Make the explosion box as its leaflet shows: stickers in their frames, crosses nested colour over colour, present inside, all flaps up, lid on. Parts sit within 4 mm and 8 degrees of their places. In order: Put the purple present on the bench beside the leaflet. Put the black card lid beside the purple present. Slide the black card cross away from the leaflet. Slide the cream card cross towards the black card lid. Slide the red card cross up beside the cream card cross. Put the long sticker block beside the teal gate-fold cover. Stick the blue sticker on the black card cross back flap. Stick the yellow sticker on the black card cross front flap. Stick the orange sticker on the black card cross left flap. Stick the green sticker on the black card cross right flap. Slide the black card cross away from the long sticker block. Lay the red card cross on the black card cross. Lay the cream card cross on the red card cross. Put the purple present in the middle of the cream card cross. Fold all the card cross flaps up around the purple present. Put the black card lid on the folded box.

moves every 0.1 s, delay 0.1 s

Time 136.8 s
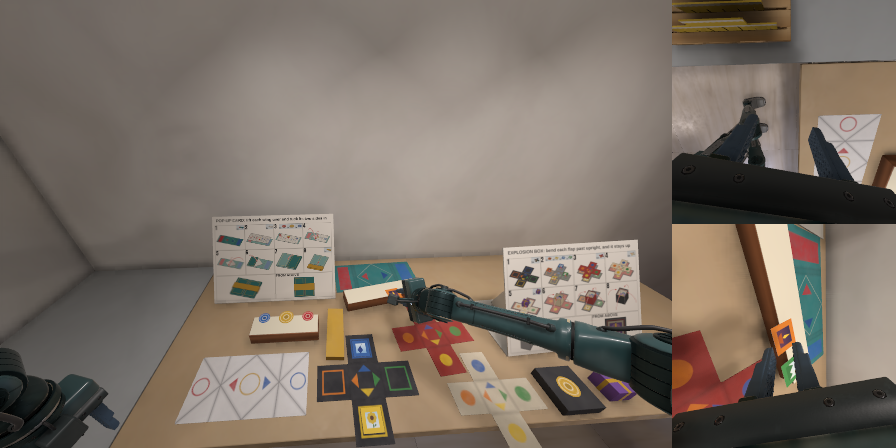C530 R552641377485567573485426565022e608576286 L400626282500600500520500598065e366547220

R497519514
R498511512
R498505509
R498501507
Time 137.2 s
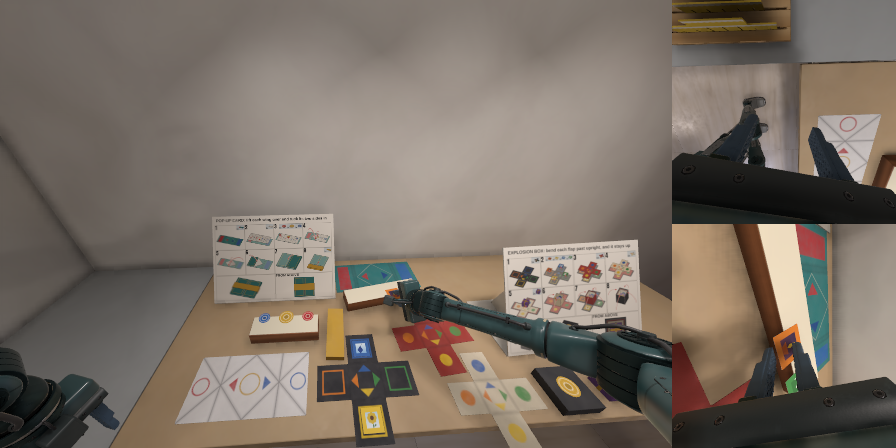C530 R551649383484567573486426565022e602580289 L400626282500600500520500598065e366547220

R499500504
R500500501500500500478
R500499499
R501498497
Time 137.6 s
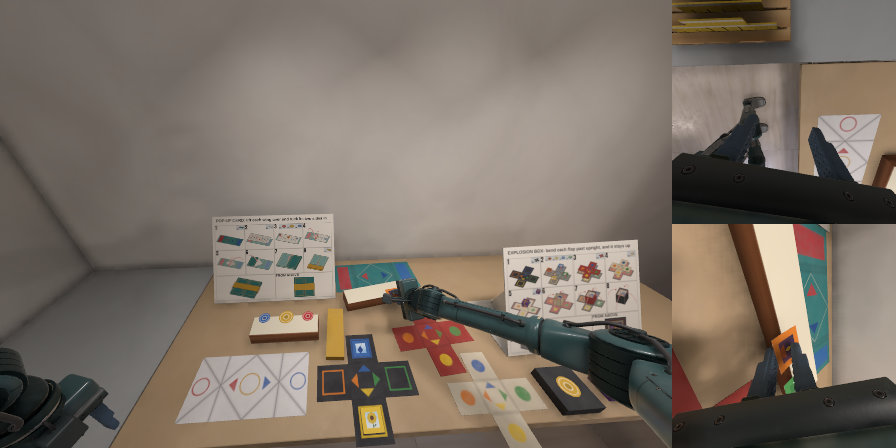C530 R551649384484567573486426565013e601580290 L400626282500600500520500598065e366547220

hold
R500500499499500501500
R500500500498500506500
R500501500497500512500
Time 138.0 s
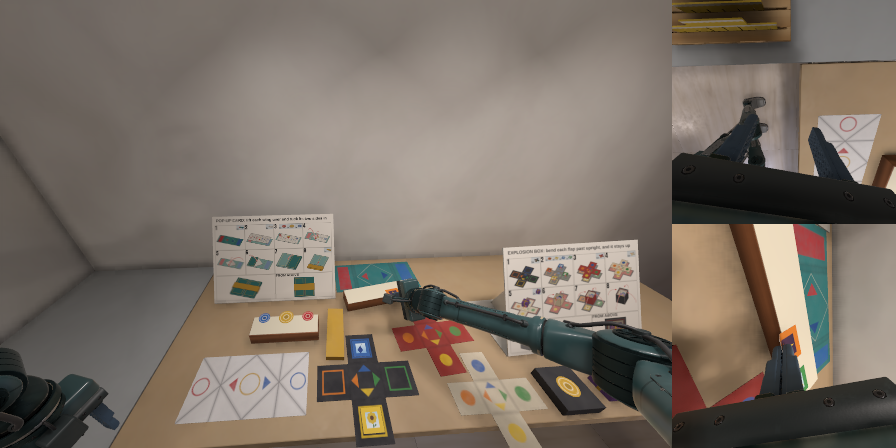C530 R551648383483567572487426566000e601580290 L400626282500600500520500598065e366547220

R500501500497500516500
R501501500497500515500
R501501500498500509500
R500499500
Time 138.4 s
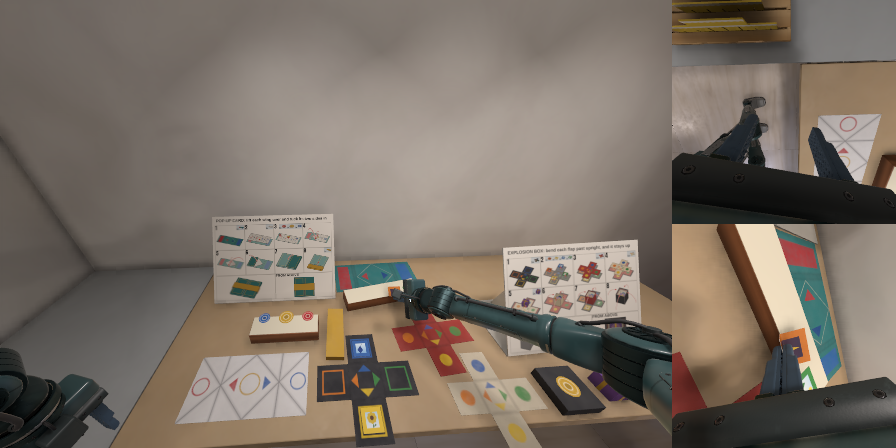C530 R551649383470565569502428569000e603578289 L400626282500600500520500598065e366547220

R500497500501500496500
R500494500502500491500
R500493500502500489500
R500493500502500490500
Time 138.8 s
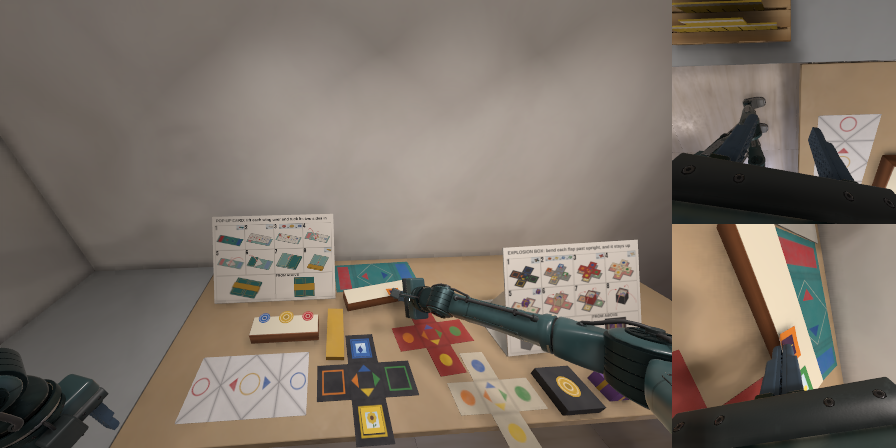C530 R551647383474566570496427568000e604578289 L400626282500600500520500598065e366547220

R499495501502500494500
hold
R500500500
hold
R500497498
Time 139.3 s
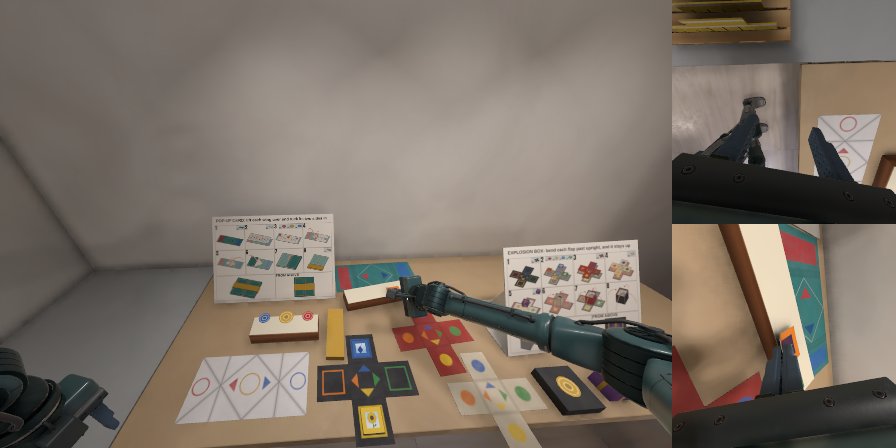C530 R551645383479567572491426566000e603578289 L400626282500600500520500598065e366547220

R499483491498502501500
R497470485496505502500
R492477482493509503500
R486493481490512504500
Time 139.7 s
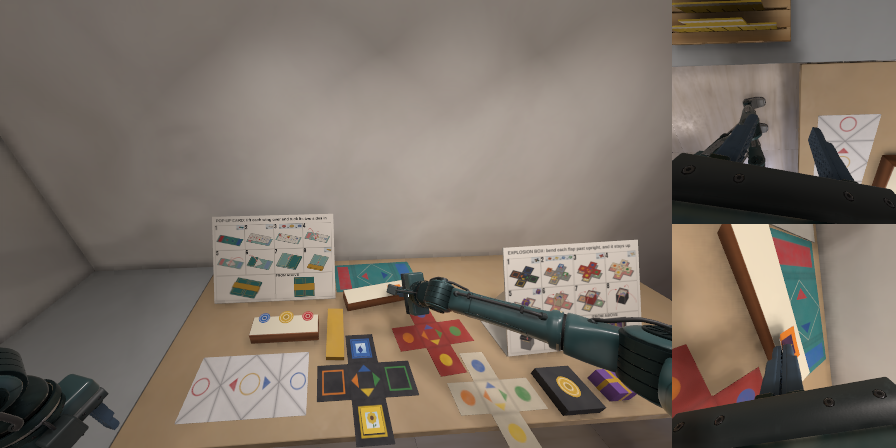C530 R550638380481568571494428569000e607575288 L400626282500600500520500598065e366547220

R483501481490514505500
R483503481490515504500
R484503481490515503500
R483503481491515503500
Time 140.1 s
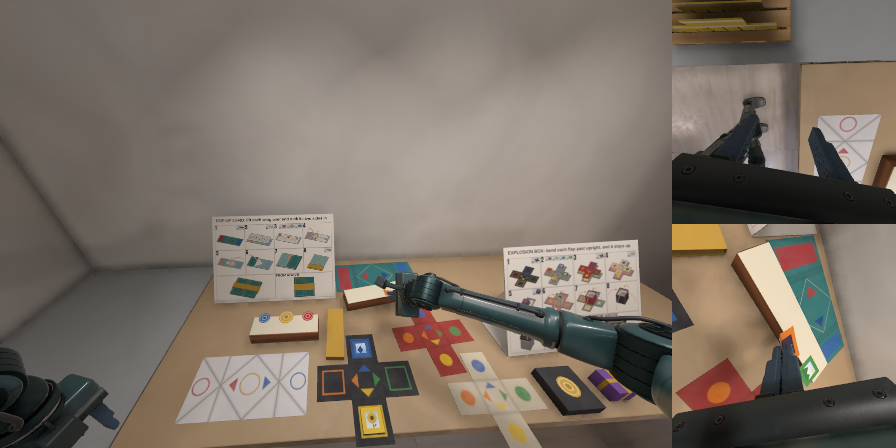C530 R544637371490577563514439578000e604576290 L400626282500600500520500598065e366547220

R484503481492515503500
R484503481492516503500e485504508
R484502481492516502500
R483502481493516501500
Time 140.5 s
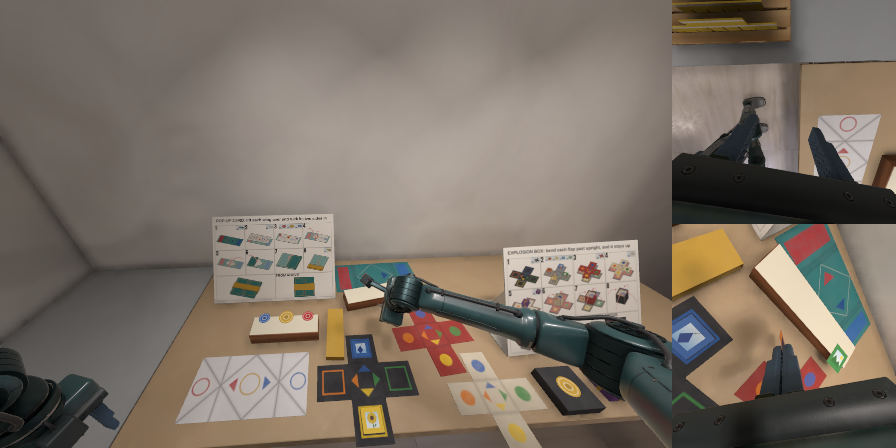C530 R536638363500585553535451579000e598579293 L400627282500600500520500598065e366547220

R483503480494516501500
R484502481494517501500
R484502481494517501500
R484502481495517500500
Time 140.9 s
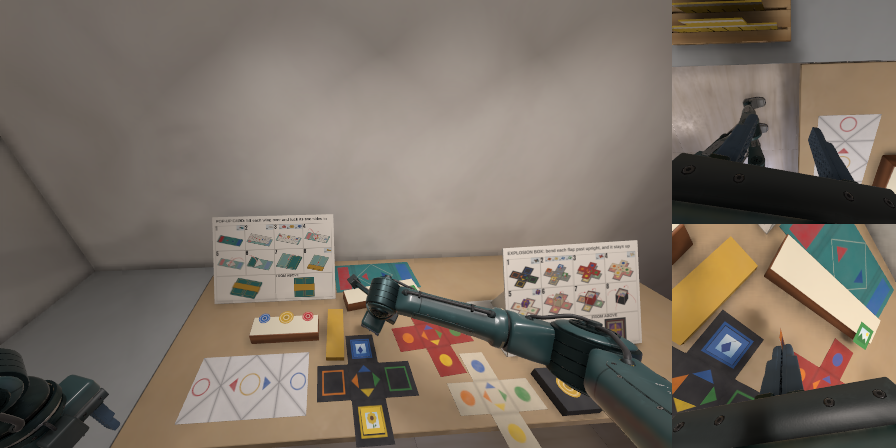C530 R529639354510590543556459572000e589583296 L400627282500600500520500598065e366547220

R484502481495517499500
R484501481495517499500
R484501481496517498500
R484502481497517497500
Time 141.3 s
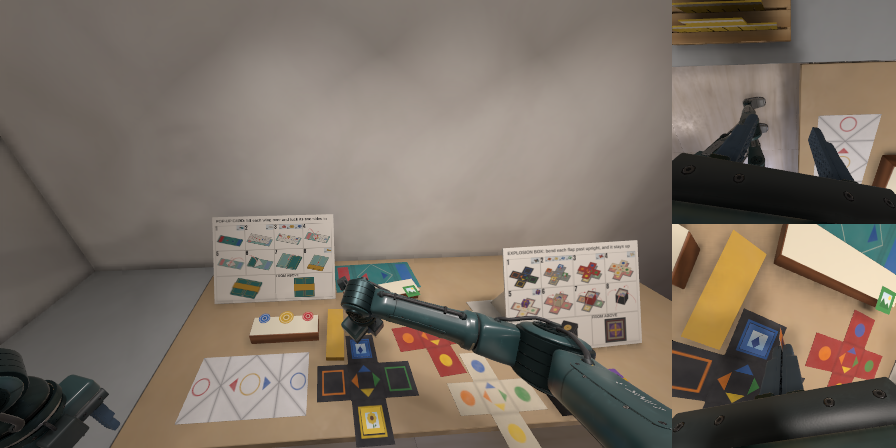C530 R522640346520593531573464559000e579587298 L400627282500600500520500598065e366547220

R483502481497517497500
R483502481498518497500
R484503481498518497500e473505501
R484504480498517496500e475501503
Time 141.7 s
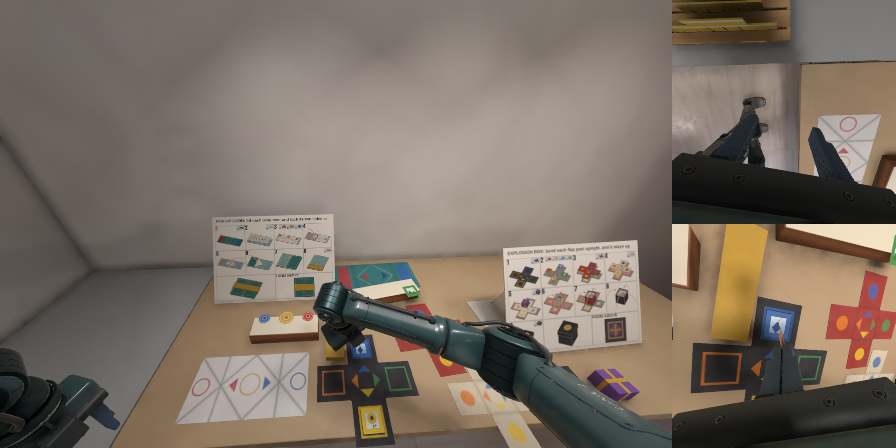C530 R515641337531593520585463539000e567591298 L400627282500600500520500598065e366547220

R484505480499517495500e474498503
R484506481500517495500e474497502
R484507482500517495500e473497501
R485508483500515495500e474498499
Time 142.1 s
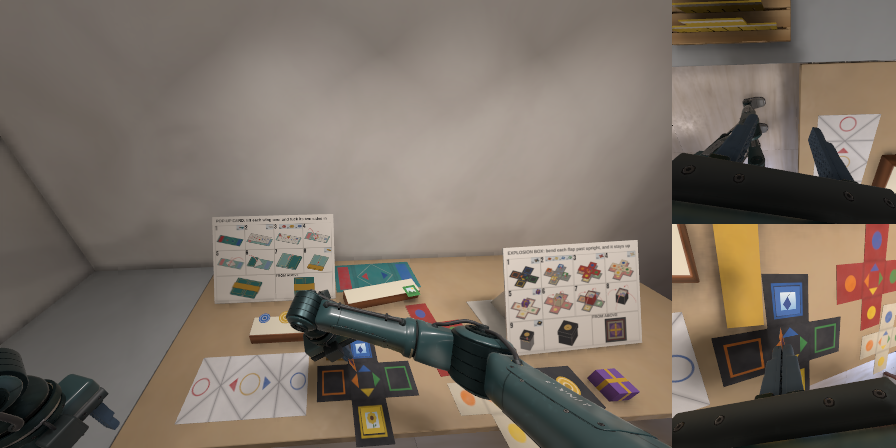C530 R507643328542591508589458516000e555590299 L400627282500600500520500598065e366547220

R490505489500509497500e484499499
R497502496500503499500
hold
hold
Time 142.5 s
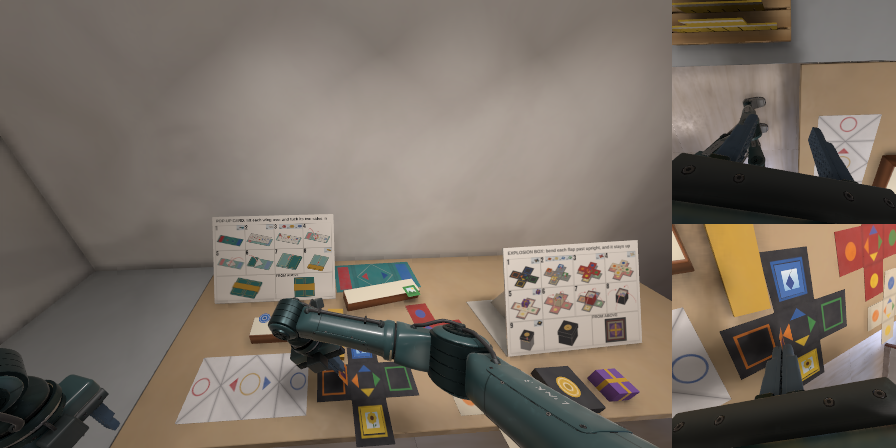C530 R503645323547588501588453503000e548590299 L400627282500600500520500598065e366547220

hold
hold
R499511498500500499500e496499500
R498520497501500498500e492498500
R494517498501500500500e493500499
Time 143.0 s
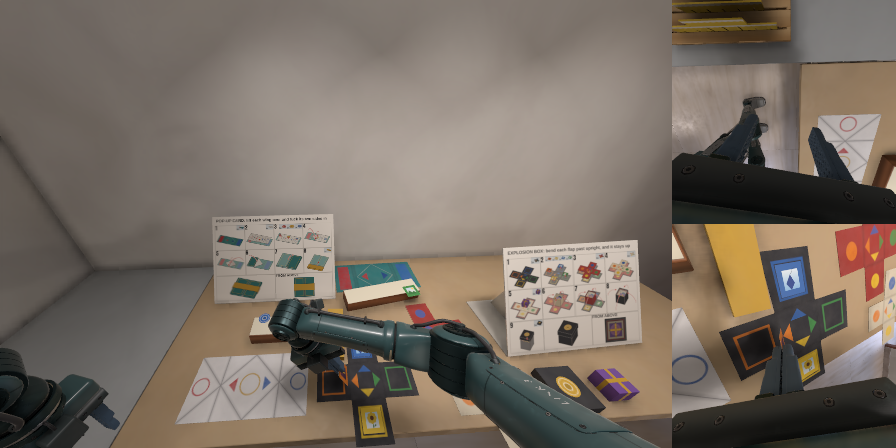C530 R503647323548588501588452503000e547590299 L400627282500600500520500598065e366547220

R491511499500500505500
R490509499499500512500
R492507500499499517500
R494506500499499519500
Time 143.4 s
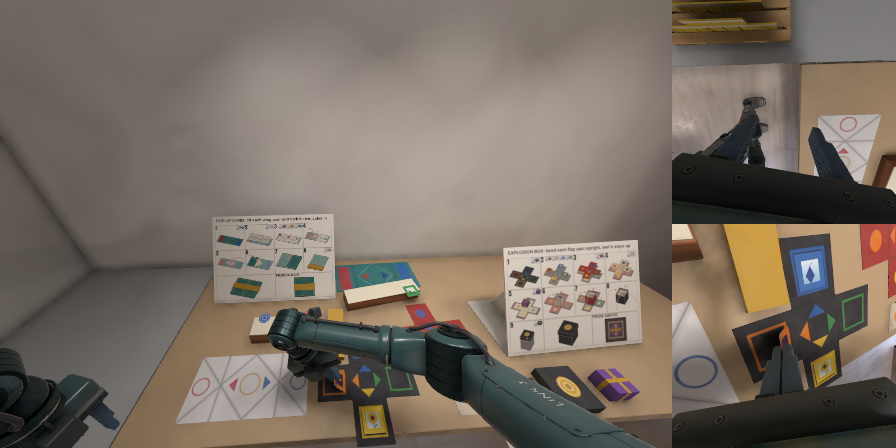C530 R500653322541591501591459503000e547591299 L400627282500600500520500598065e366547220

R495505499499500519500
R496506499499500519500
R496505500499500518500
R498503500499500511500
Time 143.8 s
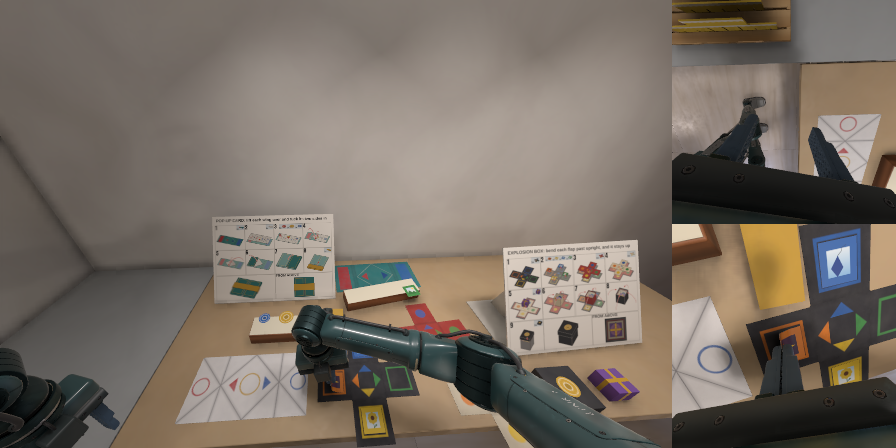C530 R497655322513599501599487504000e560594296 L400627282500600500520500598065e366547220

hold
hold
R500504500
R500507500
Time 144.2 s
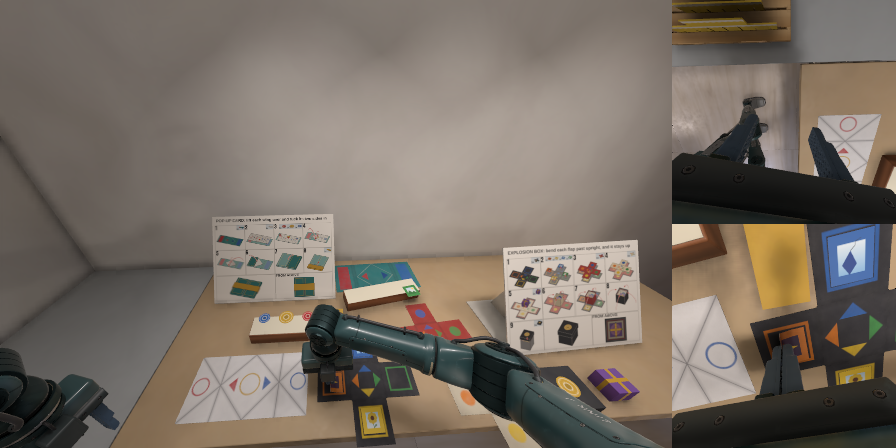C530 R497656322503600500600497504000e564596295 L400627282500600500520500598065e366547220

R500508500
R500508500500500500518
R499508500
R498508500
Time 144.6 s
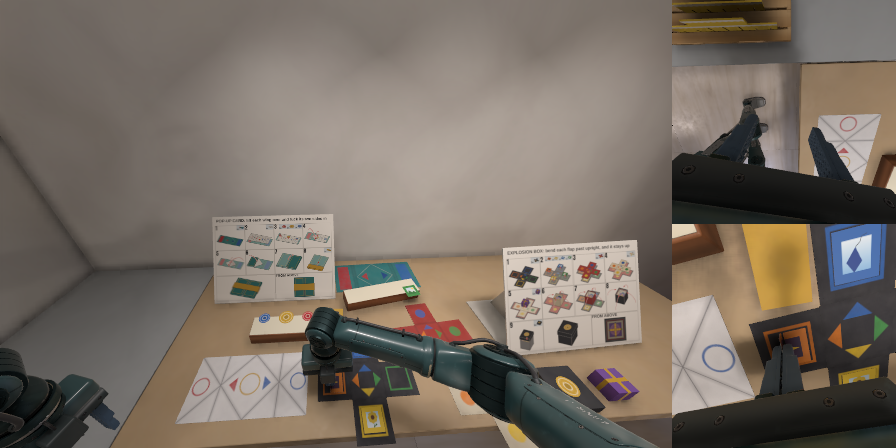C530 R496658323503600500600497504004e564596295 L400627282500600500520500598065e366547220

R496505500
R496506499500500500500
hold
R498506499
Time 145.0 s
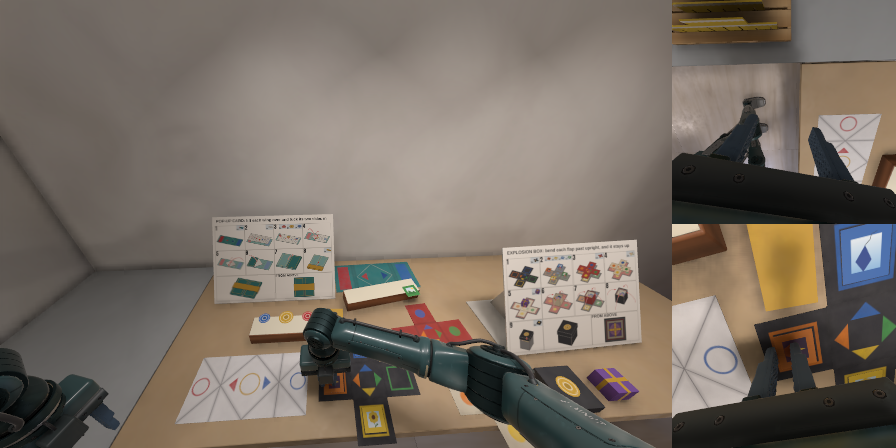C530 R495659323503600500600497504017e562597295 L400627282500600500520500598065e365547220

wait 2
R499502499
R501495500
R504476502501498500500e509490507
R508458506503495501504e514483512
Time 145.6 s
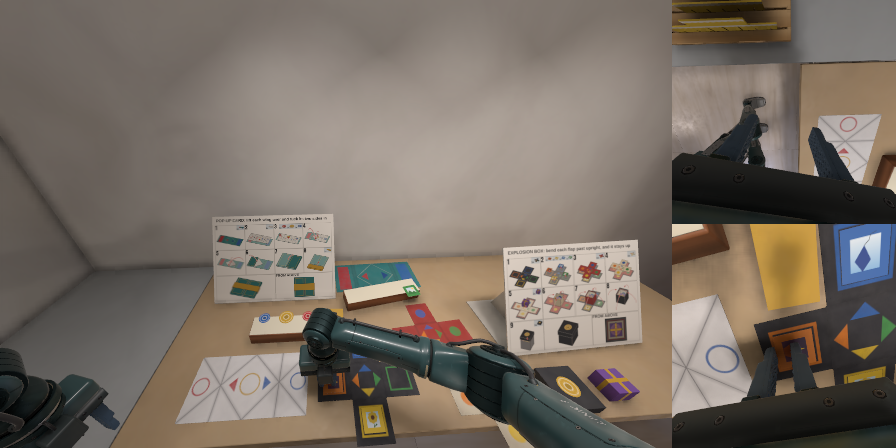C530 R495658322503600500600497504018e563596294 L400627282500600500520500598065e366547220

R515460512504490501500e520482511
R521471517506485500500
R524482520507483500500
R525489520507483500500
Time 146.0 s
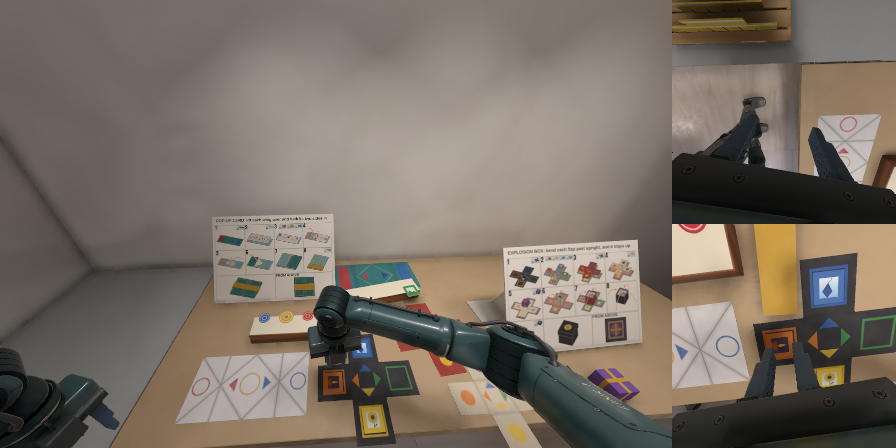C530 R502642327501600508598497518022e571589299 L400626282500600500520500598065e366547220

R525494520508483499500
R524497520508483499500
R525499519508483499500
R525500520508484498500
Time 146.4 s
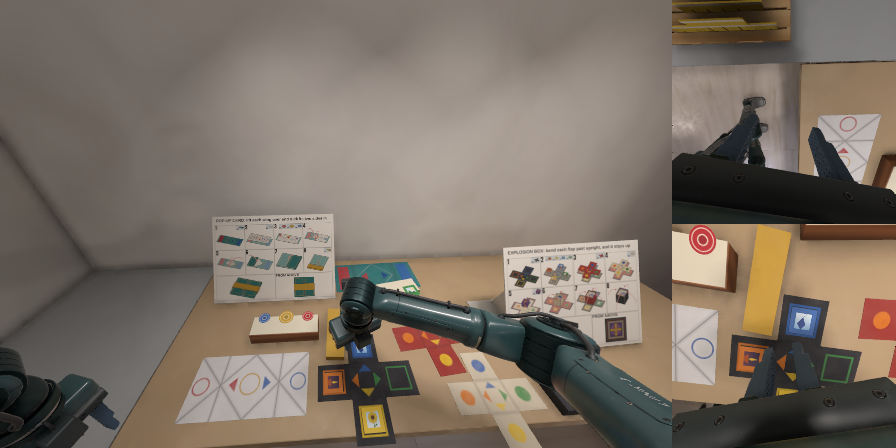C530 R512639336498598520590493543022e583584298 L400626282500600500520500598065e366547220

R525500520508484497500
R525499520508484497500
R525499520509484497500
R524499520509484496500
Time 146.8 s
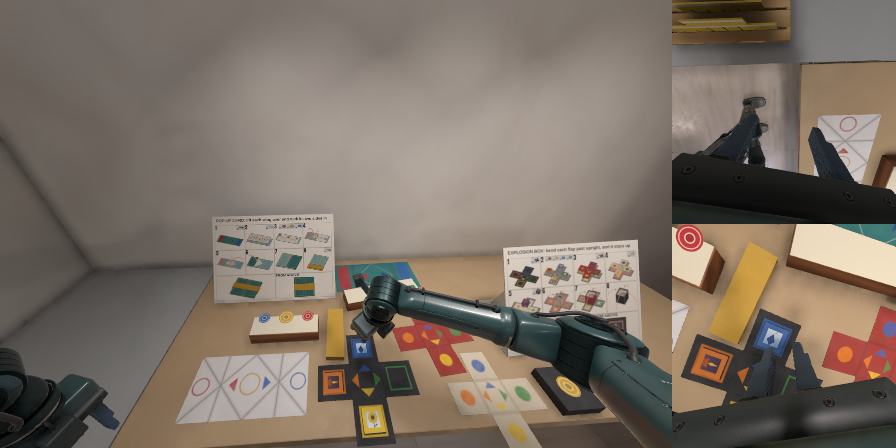C530 R524639345496595531576483562022e593580296 L400626282500600500520500598065e366547220

R524500519509484496500
R525500519509485495500e518488493
R525499520509485494500
R525498520509485494500
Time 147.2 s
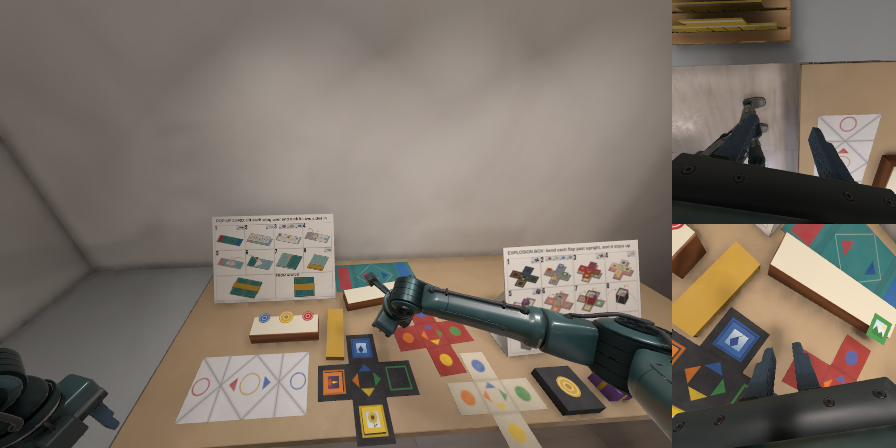C530 R535638354493590543558469575022e602576292 L400626282500600500520500598065e366547220

R525499520509485494500
R525499520509485494500
R525499519510486493500
R525499519510487493500
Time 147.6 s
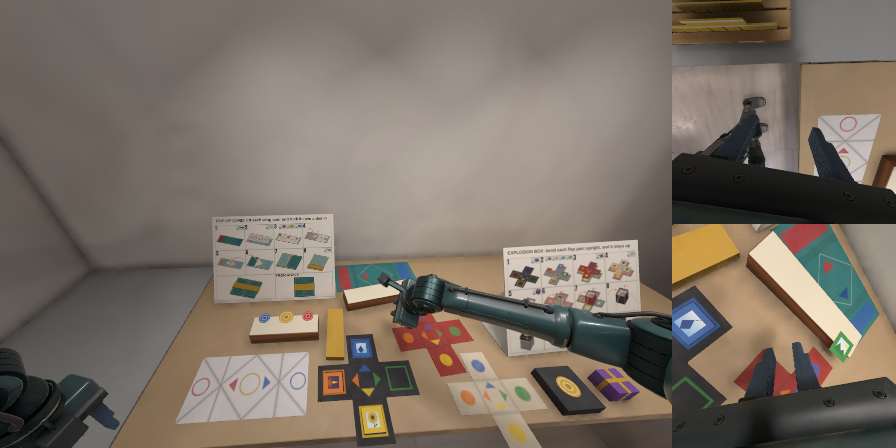C530 R546638363490584553535453581022e608572289 L400627282500600500520500598065e366547220

R524500519510487492500
R525500520510487492500
R525502519510487491500
R525504519510487491500
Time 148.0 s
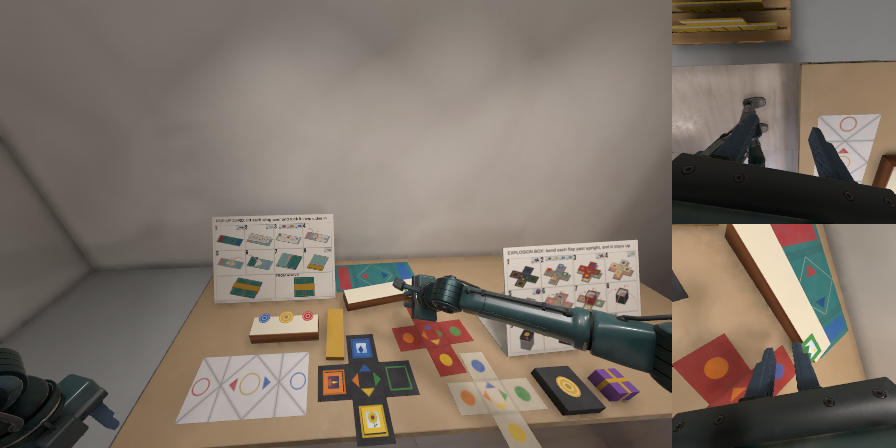C530 R556638371487576563512438577022e612570285 L400627282500600500520500598065e366547220

R524507519510488491500
R523508518510489491500
R514506510506493494500
hold
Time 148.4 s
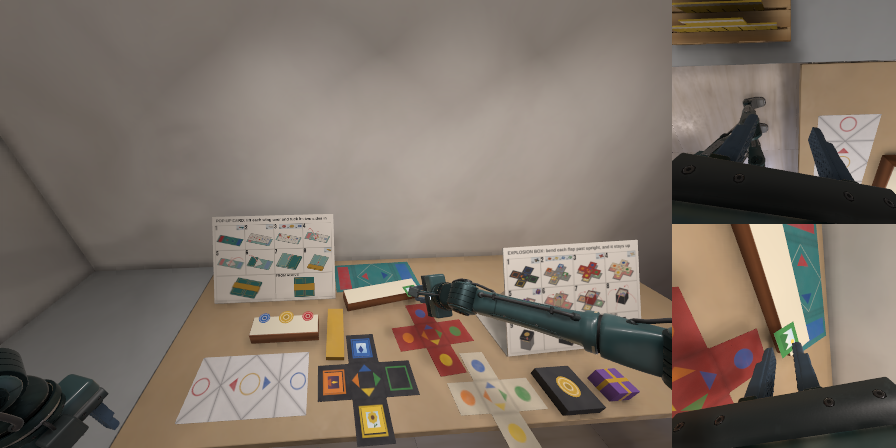C530 R567641379485568572489427567022e613570284 L400627282500600500520500598065e366547220

hold
R498511508501500500500
R497520515501499500500
R495519515
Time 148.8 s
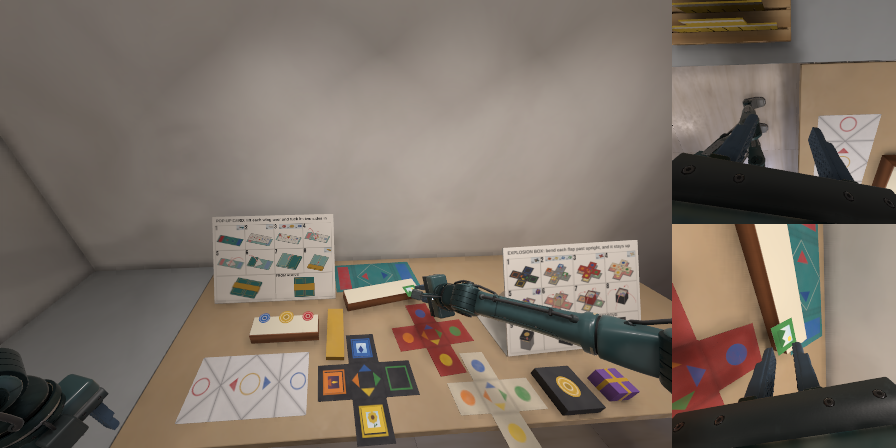C530 R568643382485567573486425565022e611572285 L400626282500600500520500598065e366547220

R496511513
R497505510
R499502507
R500501504
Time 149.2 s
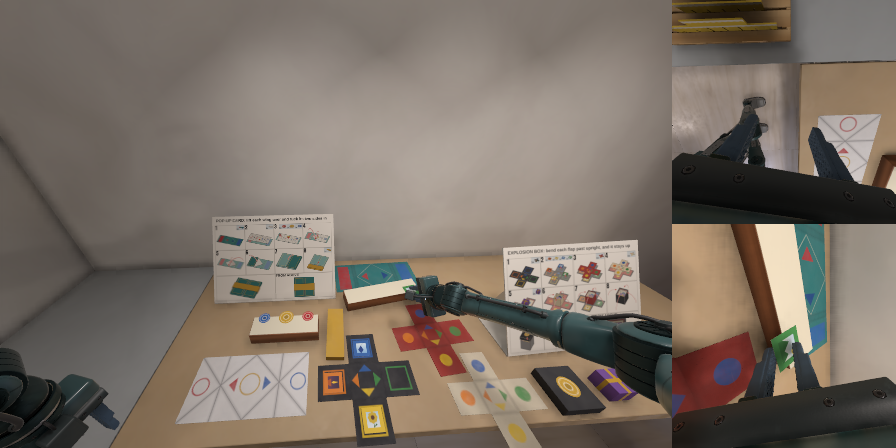C530 R567649387484567573486425565022e605575290 L400627282500600500520500598065e366547220

R500500501500500500478
R500498499
R501498497
hold
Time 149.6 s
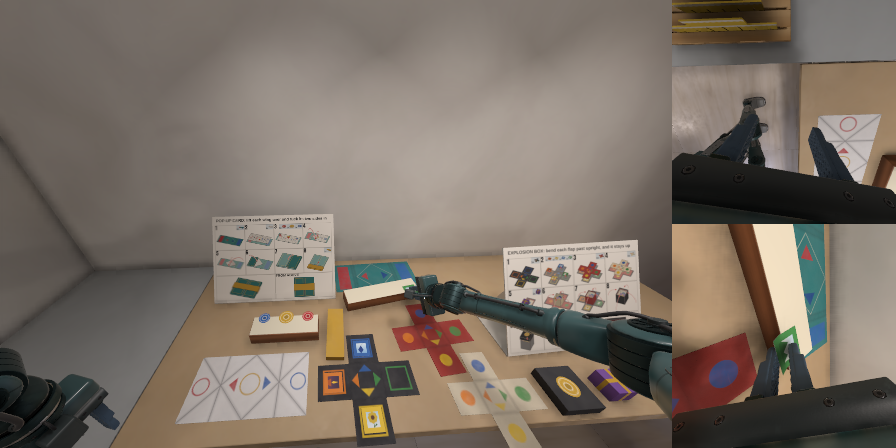C530 R567649388484567573486425565009e605575290 L400627282500600500520500598065e366547220

R500500499
R500500500499500504500
R500501499498499509500
R500500500498499511500
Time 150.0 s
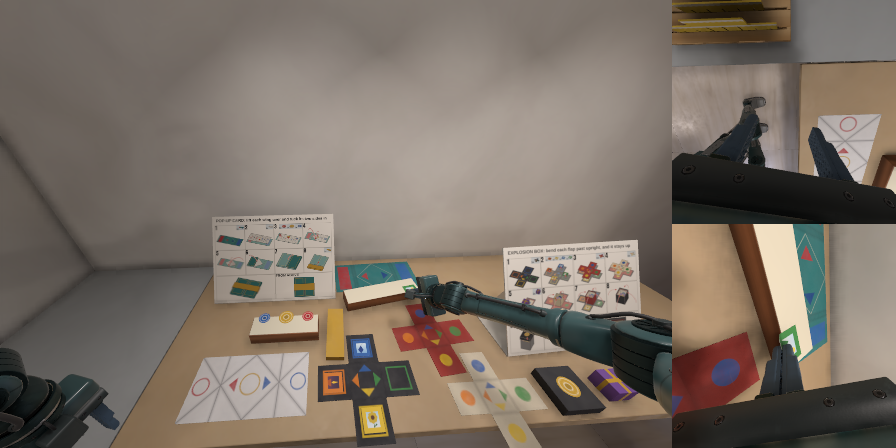C530 R567649387483567572487426566000e605574290 L400627282500600500520500598065e366547220

R501500500497500511500
R501500500498501507500
hold
R500497499500501499500
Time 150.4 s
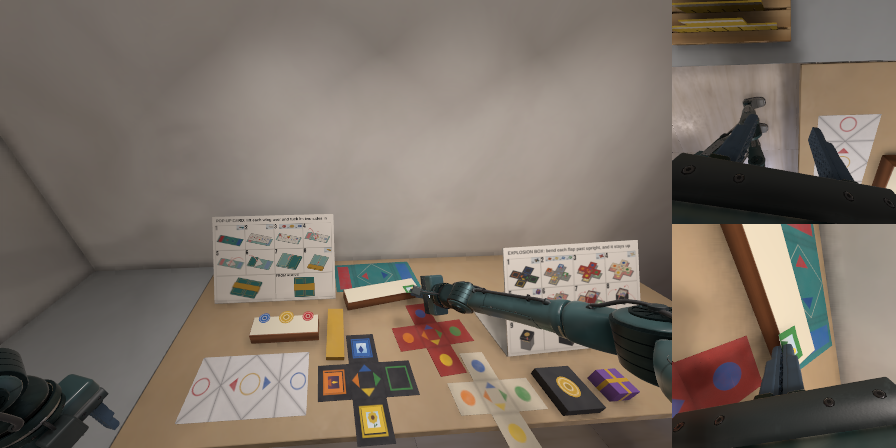C530 R567649388474566571496426567001e605570292 L400627282500600500520500598065e366547220

R500494499501501496500
R499492499501500496500
R499492500501500496500
R499495500501500497500
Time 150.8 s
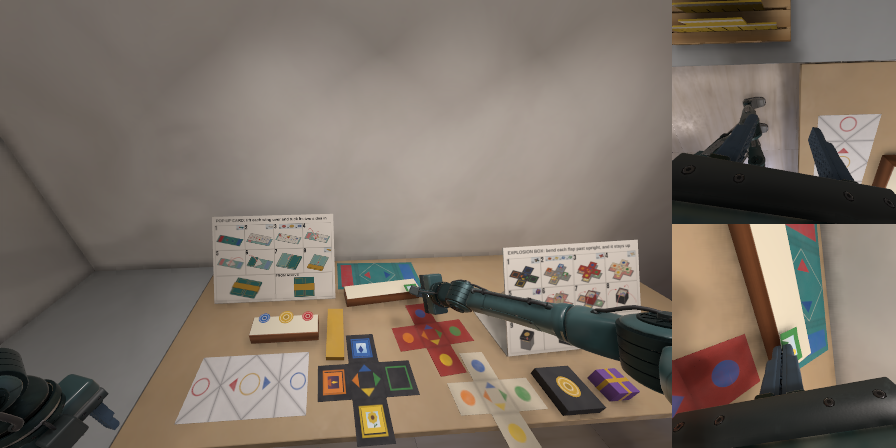C530 R567647387478566571493426567000e606571290 L400626282500600500520500598065e366547220

hold
hold
R500483490499498499500
R498468481497495497500
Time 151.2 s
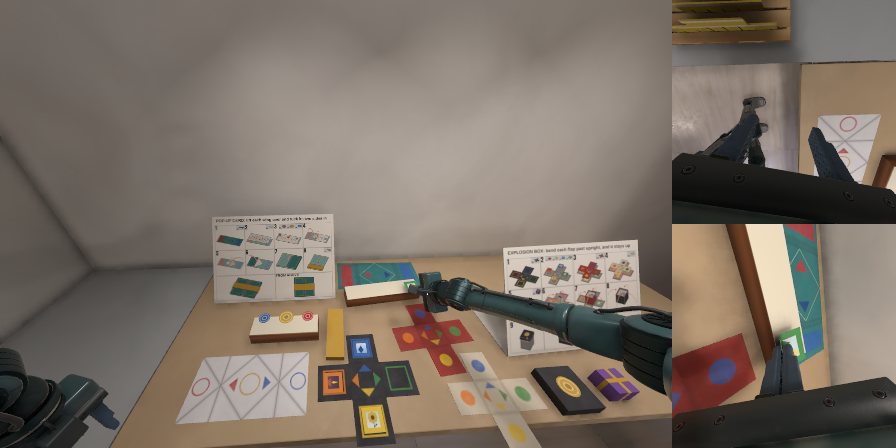C530 R567645388480566572491425566000e607572290 L400627282500600500520500598065e366547220

R495476476496491494500
R489494473494486492500
R487502473494484491500
R487503474494484492500
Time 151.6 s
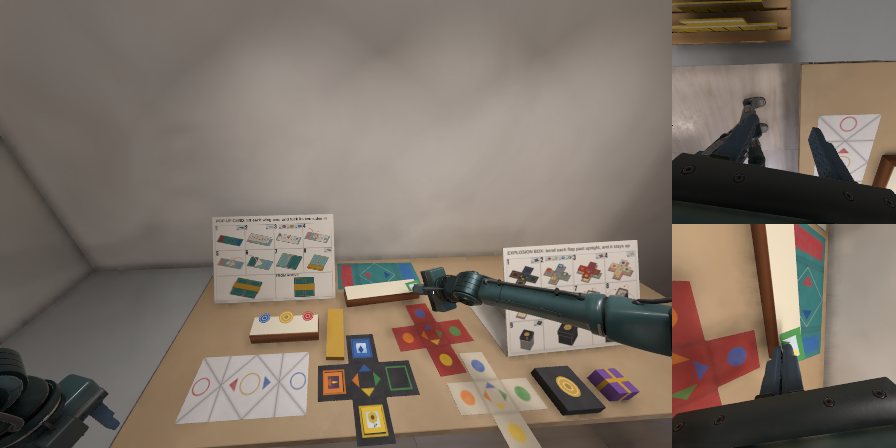C530 R564637378476572565475431568000e614562287 L400627282500600500520500598065e366547220

R487503474494484492500e501484503
R487503474495484493500e501485502
R487503474495483494500
R488504473495483494500
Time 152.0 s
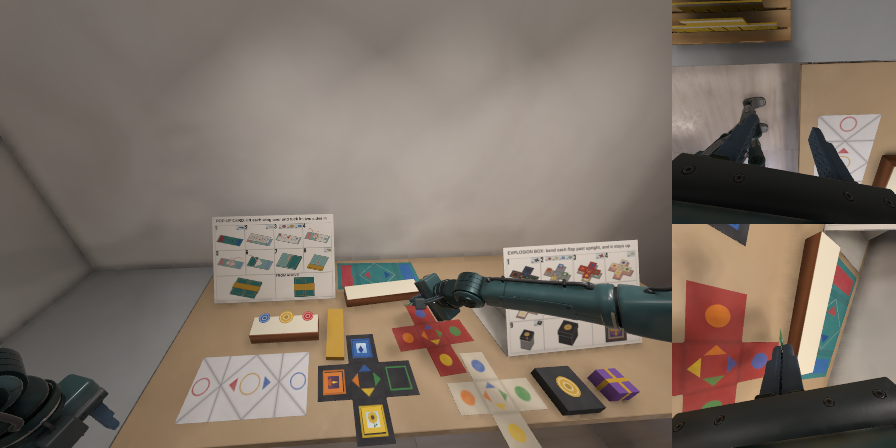C530 R558638366471580552451440564000e615555287 L400627282500600500520500598065e366547220

R487503473495483495500
R486503473495483495500
R486502474496482496500
R487503474496481497500
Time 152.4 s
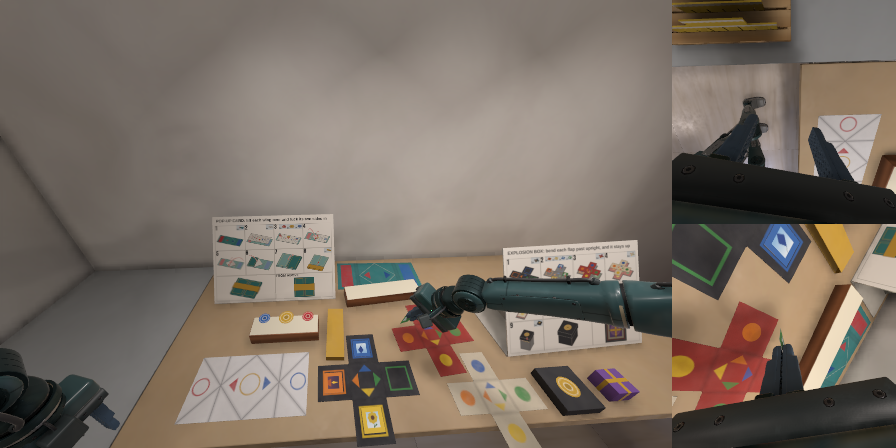C530 R552639354466586538431449552000e615552287 L400627282500600500520500598065e366547220

R487503473496482498500
R486503473496482498500
R486504474497482499500
R486505474497481500500
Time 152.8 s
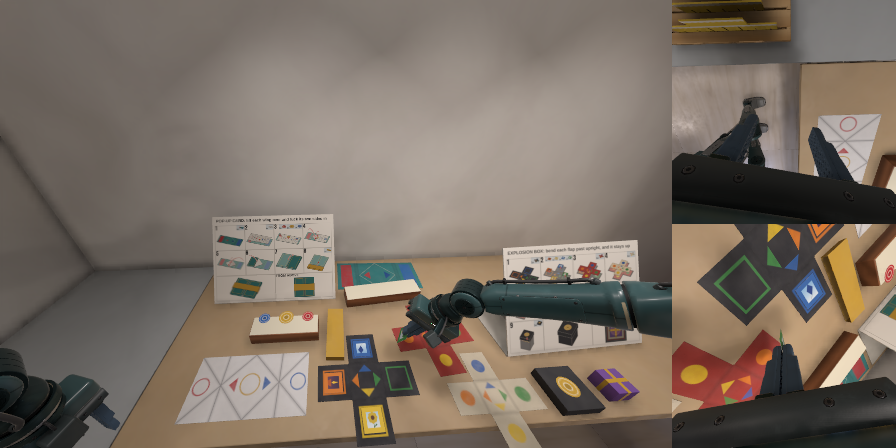C530 R546640342460589523417455534000e615552287 L400627282500600500520500598065e366547220

R487507473497481501500
R487508473497482502500e497503503
R487510473498482502500e496504504
R487511475498483502500e496508503
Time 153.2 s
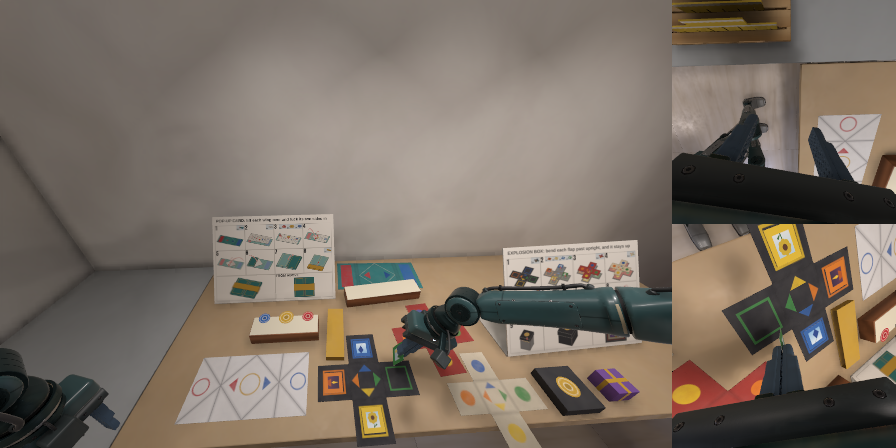C530 R540643331455589507412455511000e614553288 L400627282500600500520500598065e366547220

R492508484498489501500
hold
hold
hold
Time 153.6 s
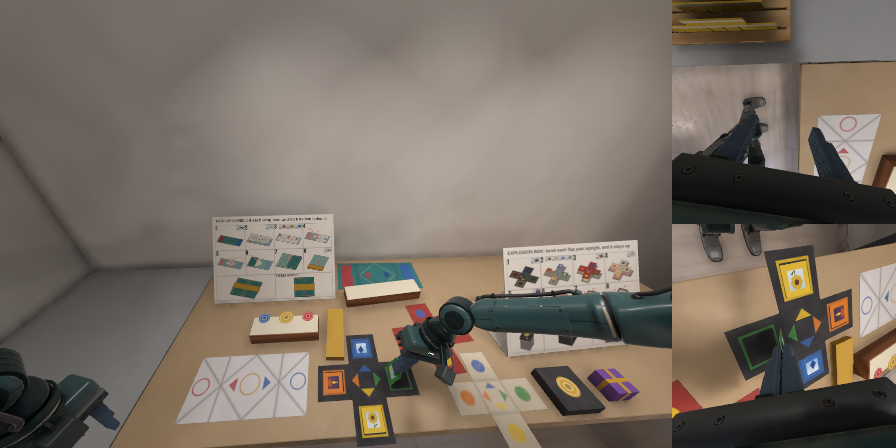C530 R537646324453588498412453497000e613556289 L400627282500600500520500598065e366547220

hold
hold
R501500500
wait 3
R498508502501499502500
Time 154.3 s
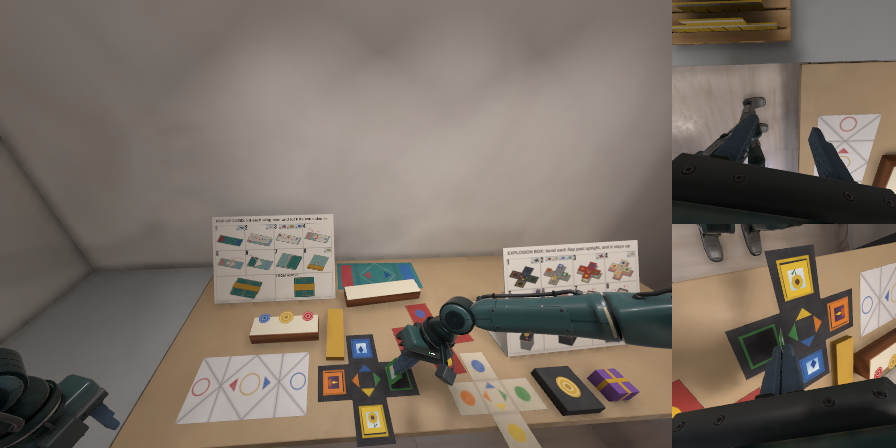C530 R537646324453588498412453497000e613556289 L400627282500600500520500598065e366547220

R497516504501499503500
R502515503500500499500
R508510502500500493500
R509507501501500487500
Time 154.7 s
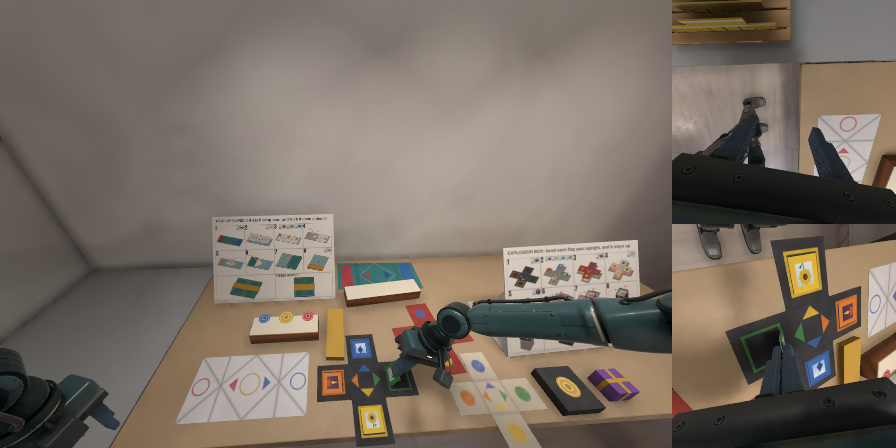C530 R537651325453588498412453496000e612559289 L400627282500600500520500598065e366547220

R508506501501500483500
R506504501501500482500
R505504501501500482500
R505504501501500481500e481498515
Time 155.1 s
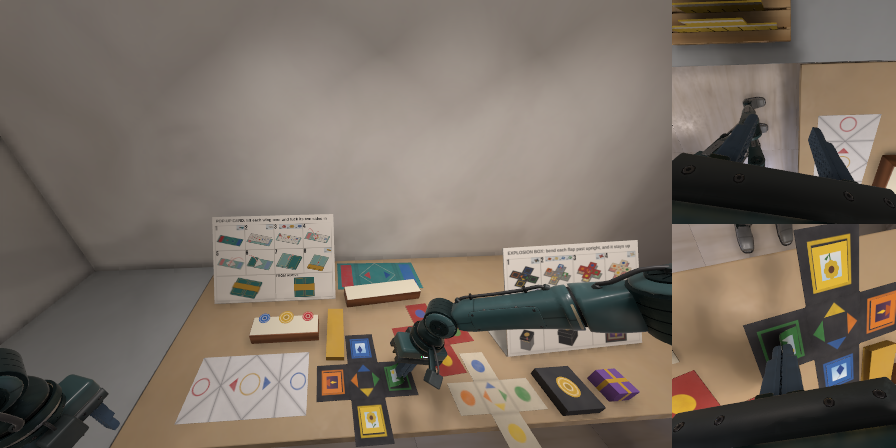C530 R540654325476597499403476496000e606555295 L400627282500600500520500598065e366547220

R504504501501500483500e480502514
R502502501501500490500
R500500500501500496500
hold
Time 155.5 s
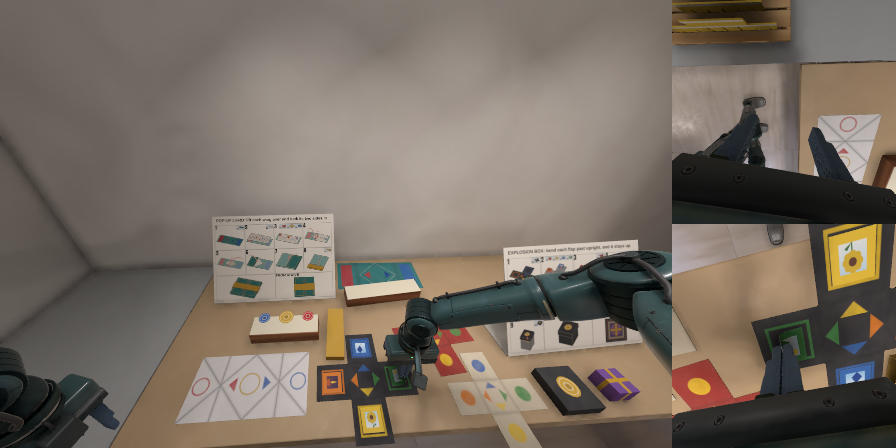C530 R542655325496600500400496496000e599555301 L400626282500600500520500598065e366547220

R500500500
R500499500
R500491500
R499483500499500502500
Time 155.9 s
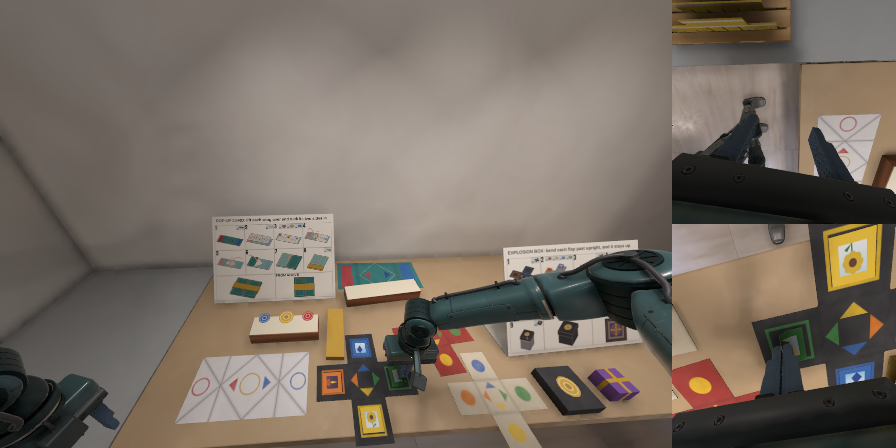C530 R541654325497600500400497495000e598555301 L400626282500600500520500598065e366547220

R495485499499500508500
R492490498499500515500
R490494498498500518500
R489496499499500518500
